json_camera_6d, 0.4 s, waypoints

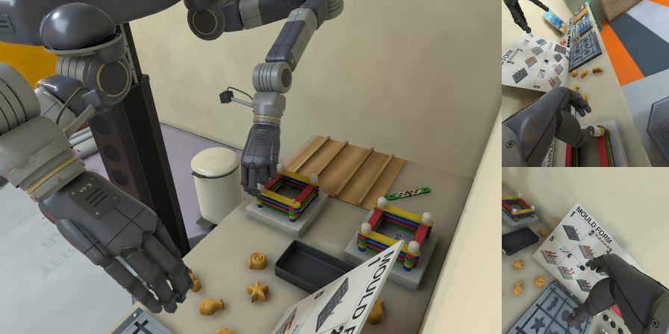R -130 123 435, 7 81 58, 90 20 -38, 96, tips 15 -12 123, 21 106 124, 4 106 125, -13 107 122, -28 104 102. L 13 39 817, 8 81 59, 32 -58 75, 26, tips 13 -25 124, 24 -66 125, 6 -66 125, -10 -40 66, -21 -39 59. Base. Camera 1397, -7 -81 -58
{"right": {"position": [-0.130, 0.123, 0.435], "rotation": [0.428, -0.551, 0.717, 0.901, 0.200, -0.385], "gripper": 0.096, "thumb": [0.015, -0.012, 0.123], "index": [0.021, 0.106, 0.124], "middle": [0.004, 0.106, 0.125], "ring": [-0.013, 0.107, 0.122], "little": [-0.028, 0.104, 0.102]}, "left": {"position": [0.013, 0.039, 0.817], "rotation": [-0.945, -0.125, 0.303, 0.317, -0.579, 0.751], "gripper": 0.026, "thumb": [0.013, -0.025, 0.124], "index": [0.024, -0.066, 0.125], "middle": [0.006, -0.066, 0.125], "ring": [-0.010, -0.040, 0.066], "little": [-0.021, -0.039, 0.059]}, "base": [0.000, 0.000, 0.000]}

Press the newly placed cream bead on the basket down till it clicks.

{"right": {"position": [-0.129, 0.124, 0.434], "rotation": [0.428, -0.552, 0.716, 0.901, 0.202, -0.383], "gripper": 0.096, "thumb": [0.015, -0.012, 0.123], "index": [0.021, 0.106, 0.124], "middle": [0.004, 0.106, 0.125], "ring": [-0.013, 0.107, 0.122], "little": [-0.028, 0.104, 0.102]}, "left": {"position": [0.015, 0.047, 0.823], "rotation": [-0.946, -0.129, 0.298, 0.316, -0.573, 0.756], "gripper": 0.022, "thumb": [0.017, -0.029, 0.125], "index": [0.024, -0.066, 0.125], "middle": [0.006, -0.067, 0.125], "ring": [-0.010, -0.040, 0.066], "little": [-0.021, -0.039, 0.059]}, "base": [0.000, 0.000, 0.000]}
